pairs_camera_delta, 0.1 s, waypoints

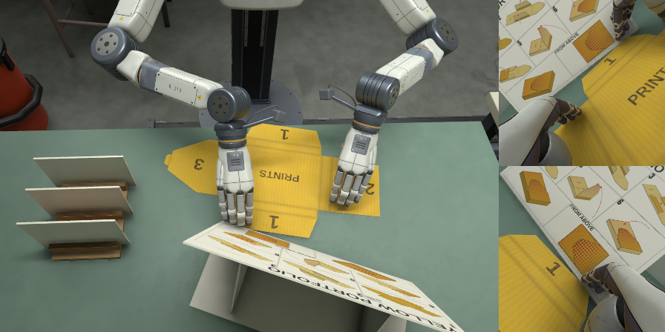R -14 77 896, -1 64 77, 13 76 -64, 96, tips 17 -16 122, 21 103 125, 4 103 125, -12 99 122, -28 101 104. L 213 31 937, -6 58 81, 29 -77 57, 96, tips 18 12 122, 21 -106 124, 4 -106 125, -13 -107 121, -28 -104 102. Camera 832, 3 -51 -86

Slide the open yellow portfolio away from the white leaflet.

R: position x=-3 y=+12 z=+11 rotation rx=-0.5 ry=-0.2 rz=-0.2 grip=-1 thumb thumb_x=+2 thumb_y=+0 thumb_z=+0 index index_x=+0 index_y=+1 index_z=-1 middle middle_x=+0 middle_y=+2 middle_z=+0 ring ring_x=-2 ring_y=+15 ring_z=-3 little little_x=+0 little_y=+0 little_z=+0 | L: position x=+1 y=+7 z=+6 rotation rx=-0.8 ry=-0.1 rz=-0.1 thumb thumb_x=+1 thumb_y=-4 thumb_z=+1 index index_x=+0 index_y=+0 index_z=+0 middle middle_x=+0 middle_y=+0 middle_z=+0 ring ring_x=+0 ring_y=+0 ring_z=+0 little little_x=+0 little_y=+0 little_z=+0
